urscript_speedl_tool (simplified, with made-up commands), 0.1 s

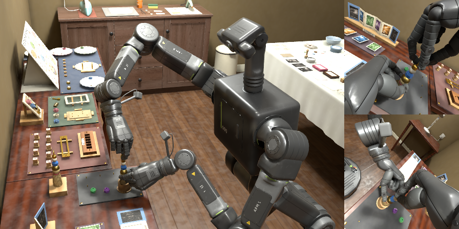R -129 756 1077, 0 100 0, 47 1 -88, 0, tips 14 42 123, 22 43 123, 6 52 125, -10 43 56, -22 42 51. L -128 834 1071, -70 50 51, 59 0 81, 8, tips 15 -31 124, 15 -64 125, 6 -45 62, -10 -43 56, -22 -42 51. Base. Camera 1708, 2 48 88, 100 -4 0

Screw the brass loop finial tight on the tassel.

right: speedl(in_tool([-0.002, 0.006, -0.003, 0.02, 0.01, 1.39]), a=5)
right: rq_move(255)
right: set_thumb([0.000, -0.011, 0.005])
right: set_index([-0.003, 0.011, 0.008])
right: set_middle([0.004, 0.017, 0.010])
right: set_ring([0.000, 0.000, 0.000])
right: set_little([0.000, 0.000, 0.000])
left: speedl(in_tool([0.002, 0.003, 0.002, 0.00, 0.00, 0.00]), a=5)
left: rq_move(255)
left: set_thumb([0.000, 0.000, 0.000])
left: set_index([0.000, 0.000, 0.000])
left: set_middle([0.000, 0.000, 0.000])
left: set_ring([0.000, 0.000, 0.000])
left: set_little([0.000, 0.000, 0.000])
set_base([0.000, 0.000, 0.00])
